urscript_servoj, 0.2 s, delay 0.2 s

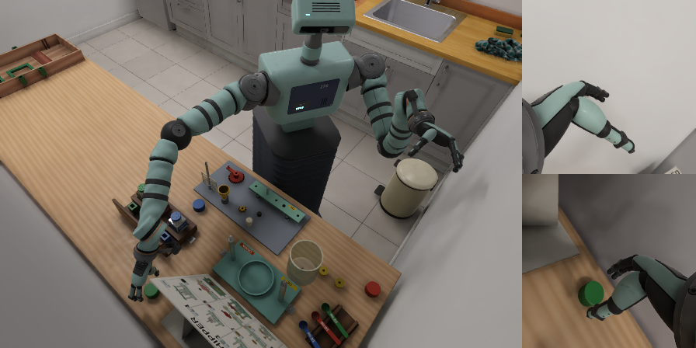R joints 64 82 -88 51 -98 40 -154, 512 -692 936, 0 0 -100, 72 -69 0, 68, tips 13 -1 105, 18 80 105, 3 80 105. L joints 65 7 -4 111 28 -96 125, 589 59 1339, 68 -72 -13, -74 -67 -11, 81, tips 13 10 103, 18 -89 104, 3 -89 105. Torso joints 285. Base. Camera 930 -497 1896, -59 21 -78, 31 95 2
servoj([1.1171, 1.4371, -1.5360, 0.8884, -1.7091, 0.6993, -2.6956]) # right
rq_move(39) # right
set_thumb([0.013, -0.001, 0.105]) # right
set_index([0.018, 0.080, 0.105]) # right
set_middle([0.003, 0.080, 0.105]) # right
servoj([1.1305, 0.1286, -0.0680, 1.9315, 0.4817, -1.6780, 2.1832]) # left
rq_move(0) # left
set_thumb([0.013, 0.010, 0.103]) # left
set_index([0.018, -0.089, 0.104]) # left
set_middle([0.003, -0.089, 0.105]) # left
set_torso([0.285])
set_base([0.000, 0.000, 0.0000])

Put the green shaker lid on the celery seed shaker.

servoj([1.0631, 1.3814, -1.5250, 0.8310, -1.6823, 0.6465, -2.6909]) # right
rq_move(64) # right
set_thumb([0.013, 0.006, 0.105]) # right
set_index([0.018, 0.073, 0.105]) # right
set_middle([0.003, 0.077, 0.105]) # right
set_base([0.000, 0.000, 0.0001])
